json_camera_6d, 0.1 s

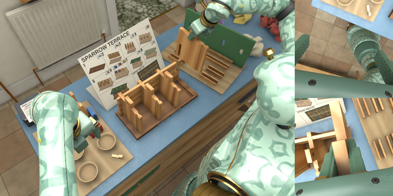R 190 -260 959, -26 22 94, 78 -53 34, 16. L -185 142 630, 0 55 83, 67 -62 41, 110. Base. Camera 1005, 0 -55 -83
{"right": {"position": [0.190, -0.260, 0.959], "rotation": [-0.570, -0.821, 0.034, 0.778, -0.526, 0.344], "gripper": 0.016}, "left": {"position": [-0.185, 0.142, 0.630], "rotation": [-0.743, -0.558, 0.370, 0.669, -0.620, 0.410], "gripper": 0.110}, "base": [0.000, 0.000, 0.000]}

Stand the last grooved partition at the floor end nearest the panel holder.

{"right": {"position": [0.179, -0.244, 0.955], "rotation": [-0.564, -0.824, 0.044, 0.783, -0.518, 0.345], "gripper": 0.000}, "left": {"position": [-0.184, 0.142, 0.630], "rotation": [-0.743, -0.558, 0.369, 0.669, -0.620, 0.410], "gripper": 0.110}, "base": [0.000, 0.000, 0.000]}
